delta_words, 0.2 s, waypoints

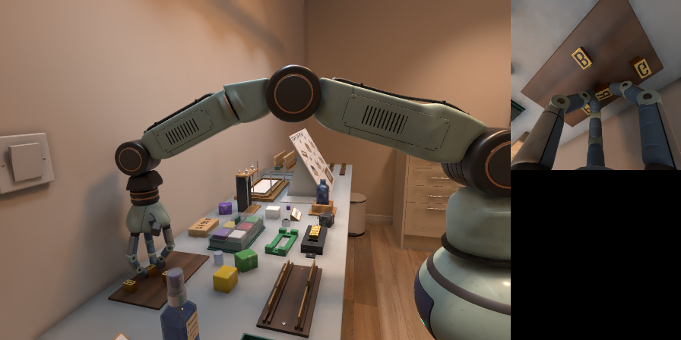R -249 339 612, 1 100 0, -100 1 -1, 16, tips 0 -9 147, 27 15 147, -7 3 148. Base. Camera 369, -1 20 98, 100 4 0

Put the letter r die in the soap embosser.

R up 10 ccw 1 close 15t500504498i488493495m505501498 B500500500
